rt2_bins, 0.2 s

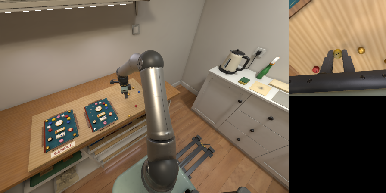R 599 -111 71, 0 0 -100, 89 -45 0, 19. Base. Camera -1 105 699, 58 -39 -72, -56 -83 0

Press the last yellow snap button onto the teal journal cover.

0 142 168 128 128 128 133 254 128 128 128
